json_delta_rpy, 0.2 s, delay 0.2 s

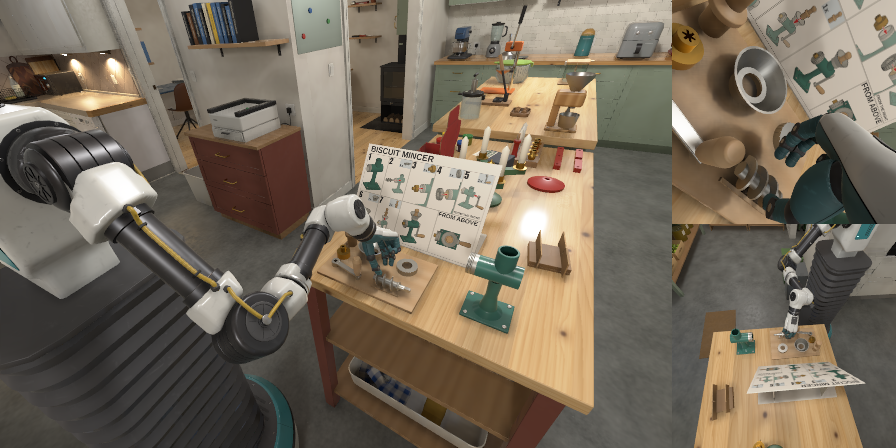R 404 -496 933, -15 -33 -93, 99 -10 -12, 38, tips 15 20 124, 24 73 125, 6 73 125, -10 40 66, -22 39 59. Base. Camera -173 -700 1492, 71 42 -56, 46 -89 -8

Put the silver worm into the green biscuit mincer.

{"arm": {"position": {"x": -1.9, "y": 0.1, "z": -16.3}, "rotation": {"roll": 0.0, "pitch": 0.0, "yaw": -0.5}, "grip": 0.41, "little": {"little_x": 0.9, "little_y": -0.2, "little_z": 1.2}}}
